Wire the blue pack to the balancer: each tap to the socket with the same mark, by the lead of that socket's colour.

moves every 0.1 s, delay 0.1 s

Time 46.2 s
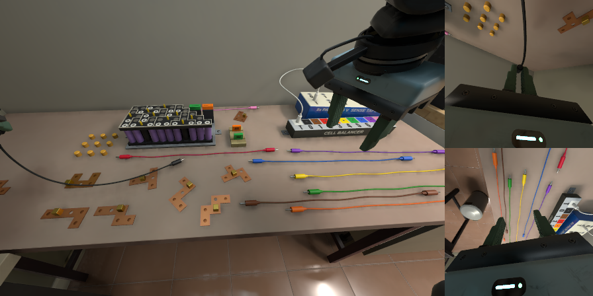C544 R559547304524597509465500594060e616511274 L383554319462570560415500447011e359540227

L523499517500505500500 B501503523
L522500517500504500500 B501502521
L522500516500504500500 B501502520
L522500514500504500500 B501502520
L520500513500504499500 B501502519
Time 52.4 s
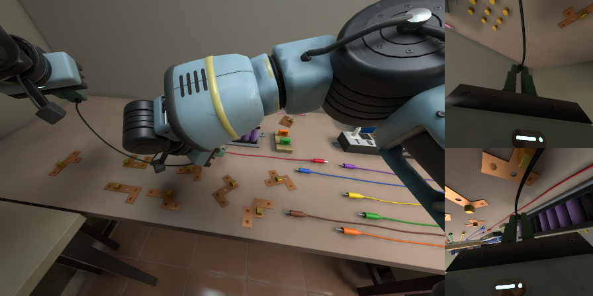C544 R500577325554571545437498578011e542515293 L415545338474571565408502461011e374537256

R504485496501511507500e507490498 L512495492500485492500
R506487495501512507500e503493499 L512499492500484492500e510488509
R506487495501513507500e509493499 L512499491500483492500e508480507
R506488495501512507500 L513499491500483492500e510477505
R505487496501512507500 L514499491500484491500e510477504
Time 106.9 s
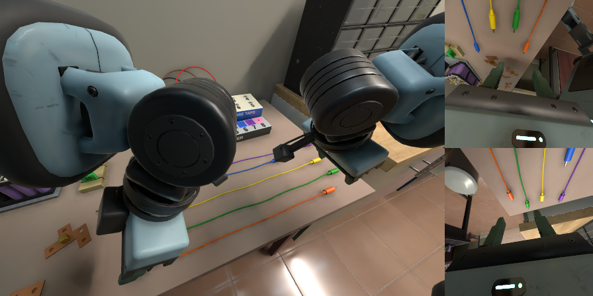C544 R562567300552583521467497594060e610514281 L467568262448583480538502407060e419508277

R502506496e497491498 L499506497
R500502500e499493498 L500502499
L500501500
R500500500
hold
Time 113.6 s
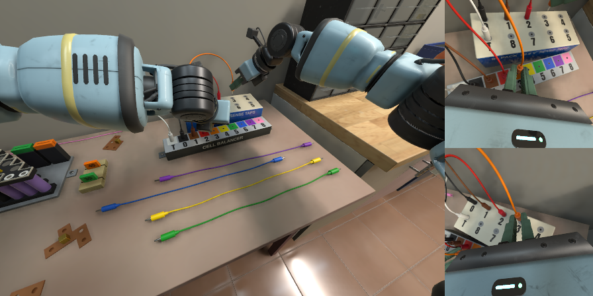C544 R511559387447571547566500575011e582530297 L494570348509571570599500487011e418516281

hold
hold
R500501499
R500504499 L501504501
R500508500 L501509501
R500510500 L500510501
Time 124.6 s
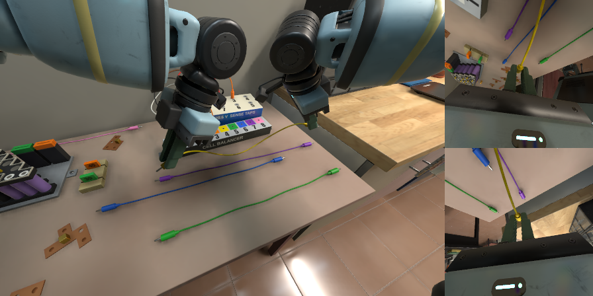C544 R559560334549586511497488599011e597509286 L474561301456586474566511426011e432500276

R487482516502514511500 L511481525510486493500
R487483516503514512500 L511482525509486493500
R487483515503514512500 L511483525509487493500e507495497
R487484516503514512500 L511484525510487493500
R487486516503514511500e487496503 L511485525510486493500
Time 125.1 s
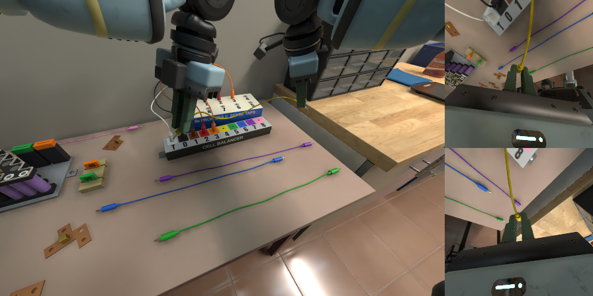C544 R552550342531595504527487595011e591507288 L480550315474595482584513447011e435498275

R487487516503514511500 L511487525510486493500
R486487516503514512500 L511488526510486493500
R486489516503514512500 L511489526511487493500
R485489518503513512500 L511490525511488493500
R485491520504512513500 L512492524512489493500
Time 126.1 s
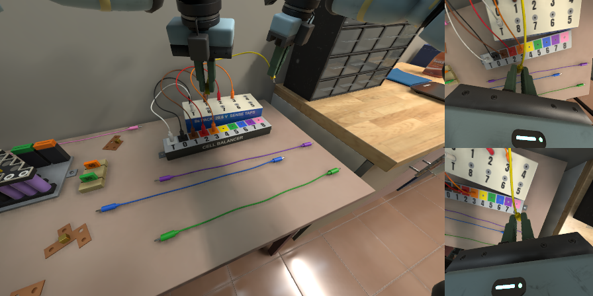C544 R536540365484597517568499573011e581510292 L493543341501597523600501490011e437499275

R486503530512500515500 L511511513519500497500e482512505
R486503530513499514500 L510513512519501498500
R486504530513498514500 L510513511519501498500e488509503
R487505529513498514500 L510514510518502498500e490512505
R488511528512498513500 L509520510517502499500e493510504
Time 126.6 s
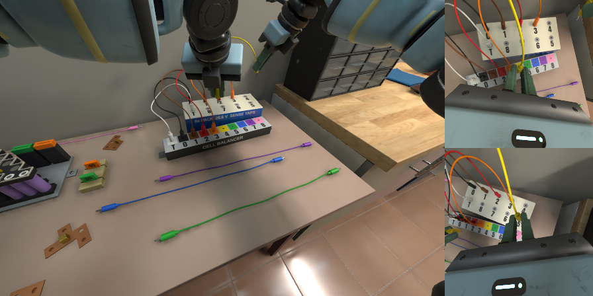C544 R528542382459583537568501574011e582517295 L499549348506583556599499490011e429504278

R489518524511499511500 L508526509515501499500
R492527516507499507500 L505532505510501499500
R496531507503499503500e507516502 L502534502505501499500
R499529502501500501500 L500529501e501512505
R500522500 L500522500
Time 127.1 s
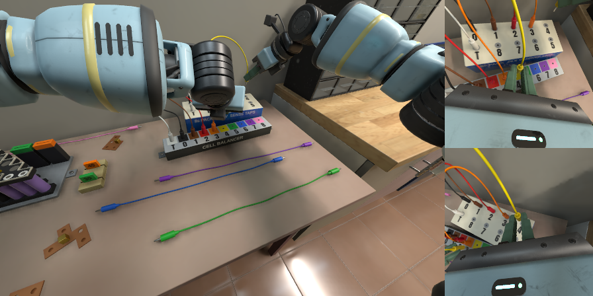C544 R524554390447571547566500575011e585527296 L502565350509571570599500487011e427511281

R500512499 L501512500
R500506499 L500506500
R500502500
hold
hold
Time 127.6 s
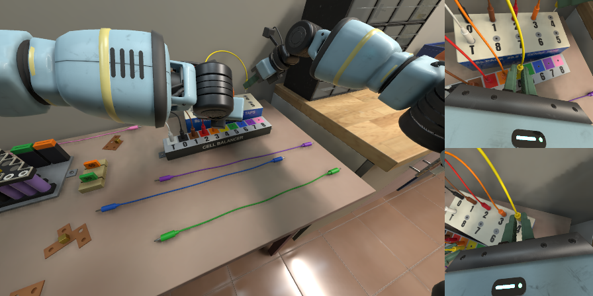C544 R524559391447571547566500575011e587531297 L502570351509571570599500487011e427514282

hold
R500504500 L500504501
R501508500 L500509501
R501510500 L500511501
R501509500 L500509500
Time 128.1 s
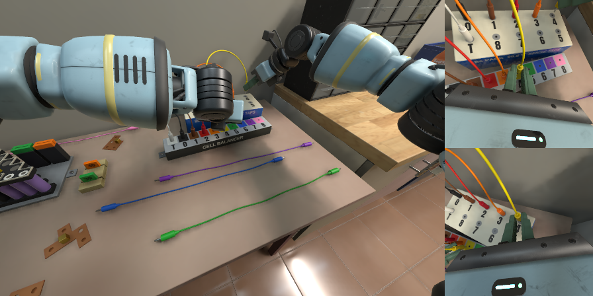C544 R524561391447571547566500575011e587532297 L502572351509571570599500487011e427515282

R500508499 L500507500
R500506500 L500506500
R500504500 L499504500
hold
hold
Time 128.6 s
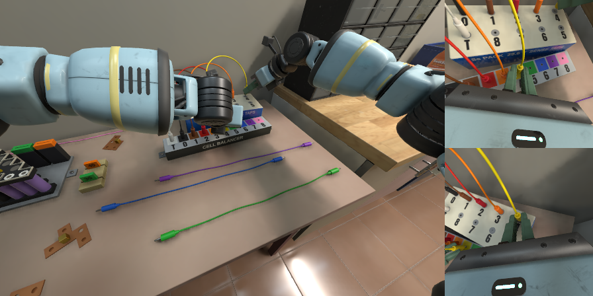C544 R524564391447570547566500575011e588534297 L502575351510570571599500487011e427517283

R500503500 L500504500
R500507500 L500507500
R500511500 L499511500
R500513500 L499515500
R500515500 L499516500e502505502
R500518500 L499519500e504504502
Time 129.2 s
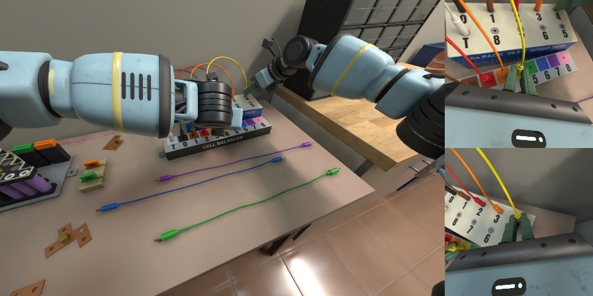C544 R524566391447569548566499575011e588535297 L502576351510569572599499487011e427518284

R500518500 L499521500
R500518500
hold
R500513500 L499513500
R500508500 L499508500
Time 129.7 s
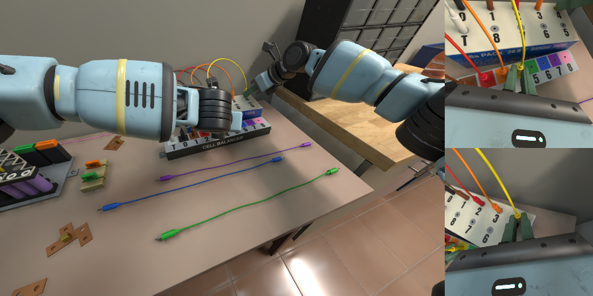C544 R524567391446568549567499575011e589536297 L502578352510568573599499487011e428519284

R500504500 L499503500
R500500500 L499499500
R500499500
hold
hold
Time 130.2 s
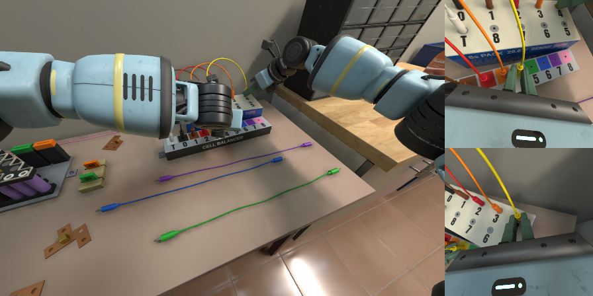C544 R524567390447571547566500575011e588535297 L502577351510570570599499487011e428518283

L499498499
hold
hold
hold
R500499500500500500510 L499498499500500501510
R500499500500500500509 L499498499500500501509
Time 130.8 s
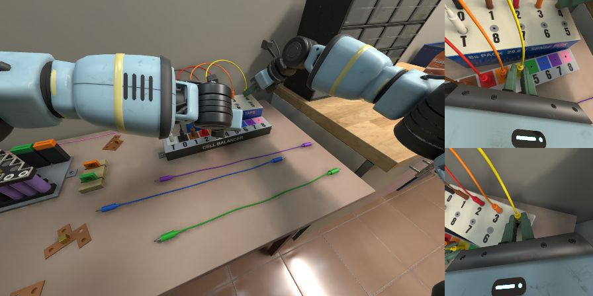C544 R524567390447571547566500575011e588535297 L502577351510571570599500487011e428518283

hold
hold
R502497498 L500497497
R507489493 L499489491
R513481488500499499500 L498480484499500500500
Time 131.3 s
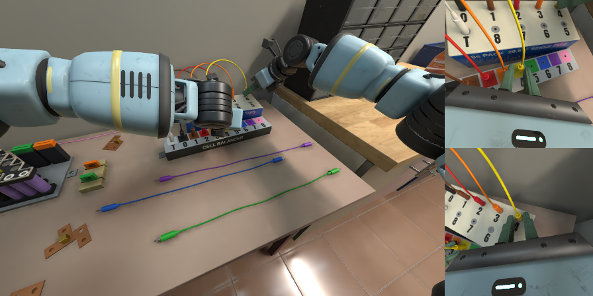C544 R525565390447571547566500575020e588535296 L502576350509571570599500487020e427517283

R517476484500498497500 L496473478498501502500e491478490
R518475480499496494500e518480490 L495471475495504504500e491475488
R518479475498494490500 L493470474491507507500e490478488
R517482473497492486500 L491471474488508509500e489489492
R517484473497491484500 L491472474487509509500e491493494
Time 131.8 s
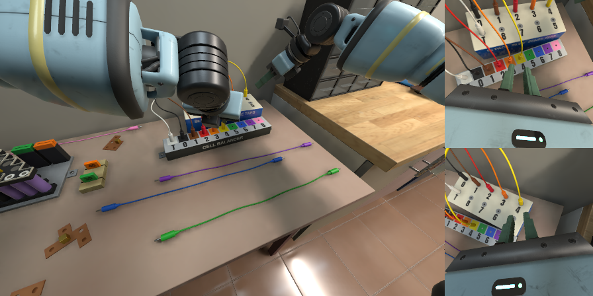C544 R534553379453577542560494580020e598526292 L499561337508578562598506479020e422507278

R516486474497490485500 L491475475487509510500e494495496
R517488474496490485500 L491477475488509510500e497499499
R517491474496491485540 L491483475488509510540e499499499
R516494474497491485500 L491488476488509510500e501495497
R516497473497491485500 L492491475488509509500e503493497
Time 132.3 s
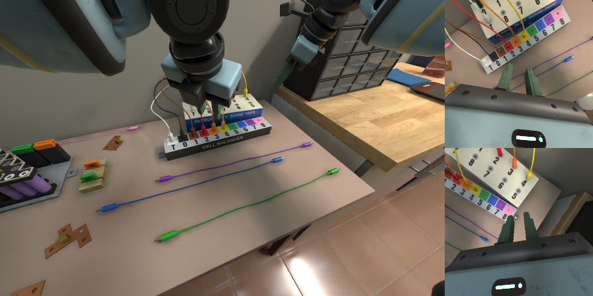C544 R543546364471591530541484590028e601517287 L494548323502591542590517460034e419504276

R517500474497491485500 L492495475487509509500
R517502474497490484500 L491500476487509510500
R516505474497490484500 L491504476488509510500
R516507474497491485500 L492506476488509510500
R517507473497491485500 L492507475488509510500
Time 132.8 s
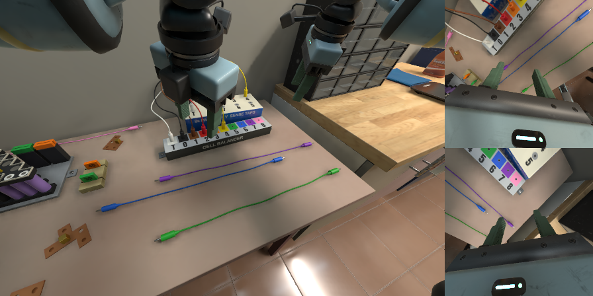C544 R552548349494597522519479596060e605512283 L489547309490597520578520440060e421502275

R517507474497491485500e507493492 L492508476488509509500
R516507474497491485500 L491508476488509509500
R515507474497491485500 L491508475488509510500e506499501
R516507474497491485500 L492507476488509510500
R517508473496491485500 L492508476487509510500
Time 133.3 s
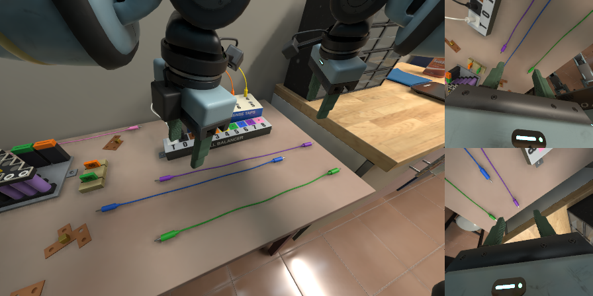C544 R561551335519596518496482598060e610510279 L484551296474597501562518424060e423503276

R516509474497491485500 L491510476487509510500e507503503
R516513474497491485500 L491513476488509510500e508497500
R516518473497491484500 L492518476488509510500e509499501
R515524474497491485500 L492524476488509509500e508509506
R514529477497492486500 L493530479489508508500e509513508
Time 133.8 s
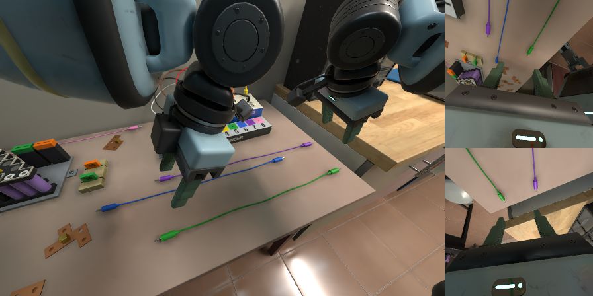C544 R569559320543588519475491596060e614510276 L479559283456588486545508411060e427504277

R512529480497493488500 L494529482490507507500e511507505
R509523485498495492500 L496522486493505506500e511501502
R505514491499497495500 L497514492496503503500e507501501
R502507496 L499508497498501501500
R500503499
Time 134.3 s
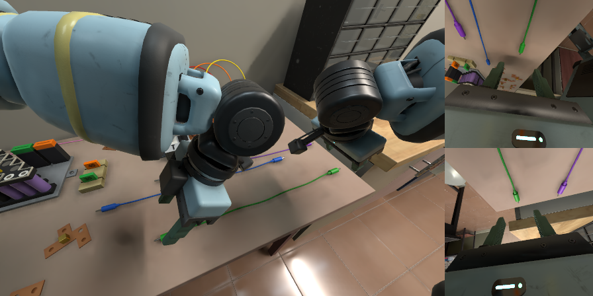C544 R574571312555581521465500594060e616514276 L477571275445581479535500406060e432507280

hold
hold
R501506501501499497460 L498507499499500503460
R503512502502499494500 L495514498498500506500
R504518503503499492500 L494520498497499508500e513507504
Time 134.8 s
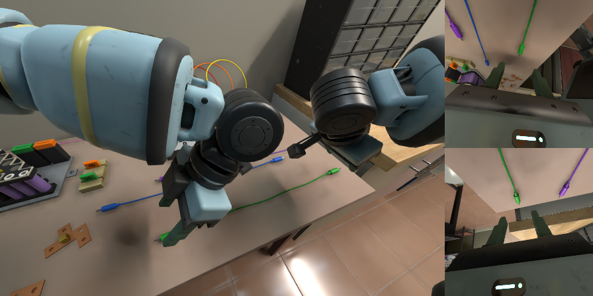C544 R575573312557579522464500593044e615514277 L476573274443579478535500406050e433508280

R504522503504498491500 L494524497497499509500e519502502
R504523502503499493500 L495525497497500507500e517506503
R502521501 L498522499499500503500e509510504
R500516500500500499500 L499517500e504508503
R500510500 L500510500500500500500
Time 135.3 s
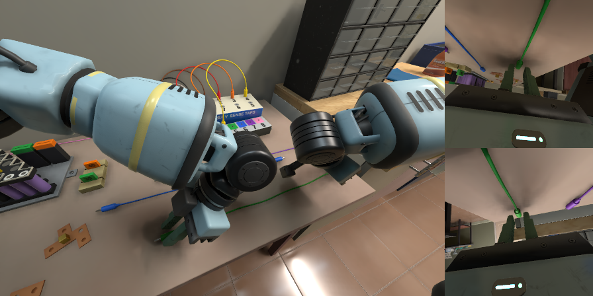C544 R576584313565571526463500593020e611519282 L474586273434571474536500407020e440512282

R500505500 L500505500
hold
L500502500
R500502500500500500480 L500502500500500500480
hold
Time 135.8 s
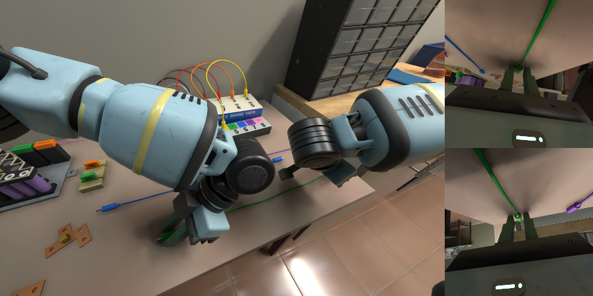C544 R576586313566570526463500593020e610520283 L474587273434570474536500407020e441514283

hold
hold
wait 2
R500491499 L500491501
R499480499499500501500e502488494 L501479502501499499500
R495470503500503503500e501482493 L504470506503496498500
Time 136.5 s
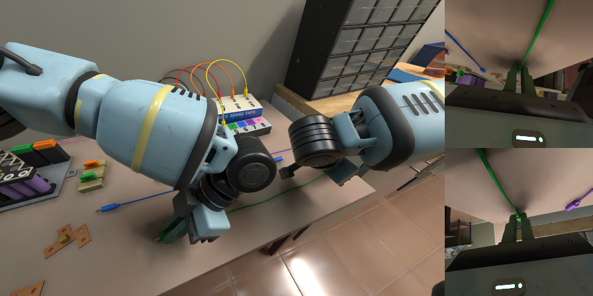C544 R576583313566571526463500593011e610519283 L474584273434571474536500407011e440513282

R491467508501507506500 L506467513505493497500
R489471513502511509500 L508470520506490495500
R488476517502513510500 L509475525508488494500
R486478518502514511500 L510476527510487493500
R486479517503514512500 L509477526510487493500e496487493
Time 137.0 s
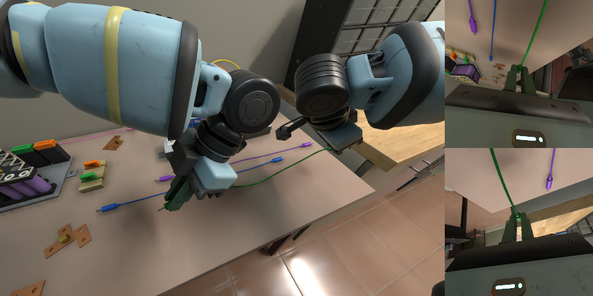C544 R571568319558579517480493598011e609513281 L478568283445579473552507415011e436505279

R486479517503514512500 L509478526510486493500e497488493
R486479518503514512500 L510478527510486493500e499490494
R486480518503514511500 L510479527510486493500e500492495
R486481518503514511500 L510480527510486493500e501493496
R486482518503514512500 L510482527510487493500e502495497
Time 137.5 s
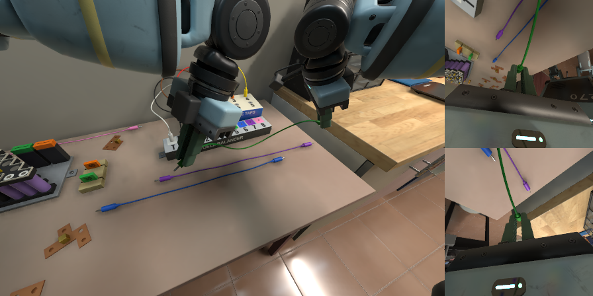C544 R563556329543590507510487599011e604509282 L483556298464590476574513434011e435499275

R486483518503514512500 L510483527510487493500e503495497
R487485518502514511500 L510484527510486493500e504496498
R486486517502514511500 L510485527510486493500e505497498
R485487517503514512500 L510487527510487493500e506498499
R485488518503514512500 L510488527510487493500e506499500
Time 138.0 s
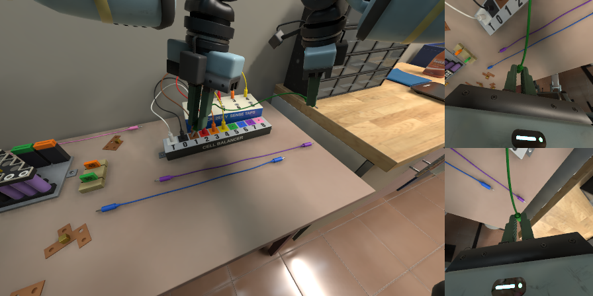C544 R555547339523597503539488591011e598508285 L489547313481597487590512459011e437496274

R486489518503514512500 L511489527510487493500e506499499
R485490519504513512500 L511491528511487493500e506499499
R485491521505512513500 L511493528512489493500e504501500
R483492522506510514500 L512495528514490493500e500506504
R482494524507508515500 L512499527516492494500e495510506
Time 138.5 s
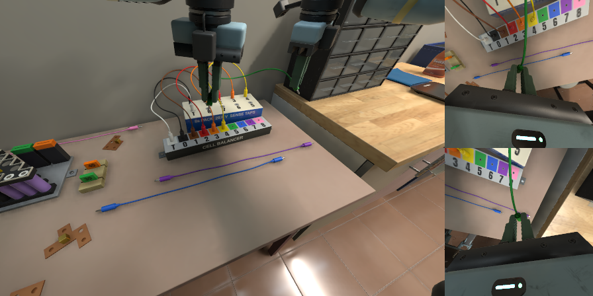C544 R547541350500600507562495578011e593508288 L495542329496600505598505482011e441496274

R482496524509506515500 L512502526517494494500e492511507
R482499525510504515500 L512506525518497495500e491510506
R483500525511502515500 L513509522518499496500e492507504
R484503524512500515500 L512512520518500497500e491510505
R483504524513499514500 L512512519519501498500e492510505
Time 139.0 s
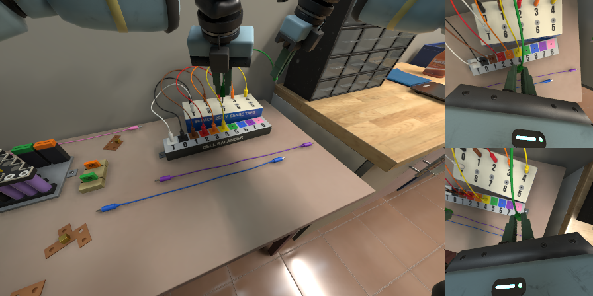C544 R537540363473593525569501572011e593512289 L502545342504593537600500491011e438502277

R483505524513498514500 L512513518519502498500
R484505523513498514500 L511514518518502498500
R486511522512498513500 L510521518517501498500
R487518520511498511500e507520503 L510526516515501499500
R491527513507499507500e507519502 L507531510510501499500
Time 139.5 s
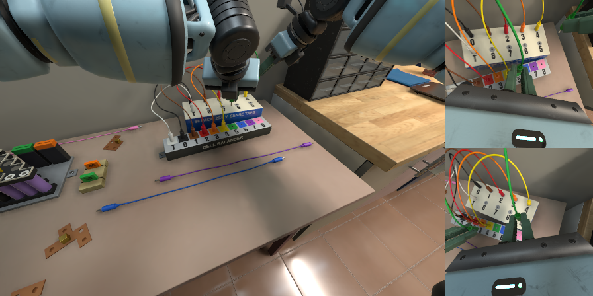C544 R529545376451575544567500575011e598522291 L508554352508575565599500488011e435507280

R496531505503500503500e507517501 L503534504
R499528501e506513500 L500529501501500500500
R500523500500500501500e504510500 L499523500e501508503
R500513500 L500512499
R500505500 L500505499
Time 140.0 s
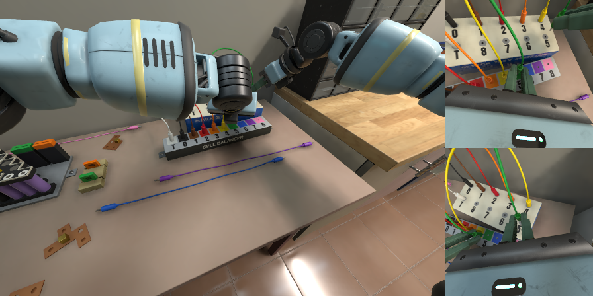C544 R527559378447571547566500575011e601530291 L509569354509571570599500487011e436513282

L500502500500500500500
hold
hold
hold
hold
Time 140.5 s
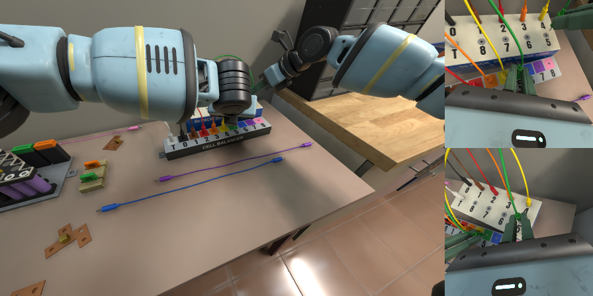C544 R527559379447571547566500575011e601531291 L509570354509571570599500487011e436514283

hold
hold
hold
R500501500 L500501500
R500505500 L500505500
R500509500 L501509500
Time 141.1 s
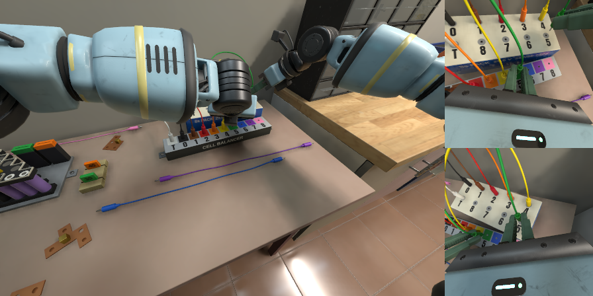C544 R527559379447571547566500575011e601531291 L509570354509571570599500487011e436514283

R500510500 L501509501
R500508500 L500508501
R500507500 L499507500
R500506500 L500507500
R500504500
